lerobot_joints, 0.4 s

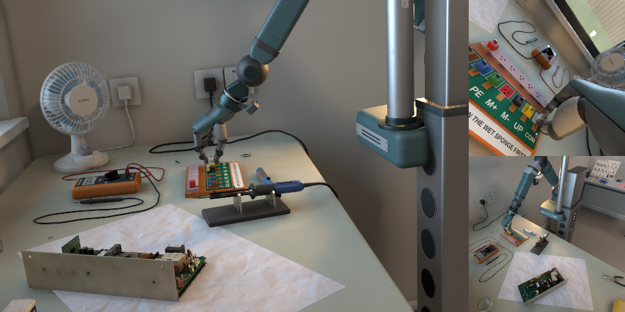R joints -73 31 114 -4 -12, 213 538 32, 13 0 -99, 13 99 2, 1, tips 15 35 124, 16 58 124, 7 45 63. Torso joints 491. Base. Camera -1140 653 417, 95 -12 -27, -15 -98 -9
{"j1.pos": -73.3, "j2.pos": 31.1, "j3.pos": 113.8, "j4.pos": -3.6, "j5.pos": -11.6, "grip.pos": 1, "thumb_x.pos": 15.3, "thumb_y.pos": 35.2, "thumb_z.pos": 123.7, "index_x.pos": 16.0, "index_y.pos": 57.7, "index_z.pos": 124.1, "middle_x.pos": 6.9, "middle_y.pos": 44.6, "middle_z.pos": 63.1, "t1.pos": 490.8, "forward.pos": 0.0, "left.pos": 0.0, "turn_left.pos": 0.0}

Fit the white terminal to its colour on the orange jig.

{"j1.pos": -73.2, "j2.pos": 30.4, "j3.pos": 113.9, "j4.pos": -2.9, "j5.pos": -11.6, "grip.pos": 0, "thumb_x.pos": 17.6, "thumb_y.pos": 48.8, "thumb_z.pos": 119.4, "index_x.pos": 17.8, "index_y.pos": 46.2, "index_z.pos": 119.6, "middle_x.pos": 6.8, "middle_y.pos": 44.7, "middle_z.pos": 63.1, "t1.pos": 490.6, "forward.pos": 0.0, "left.pos": 0.0, "turn_left.pos": 0.0}
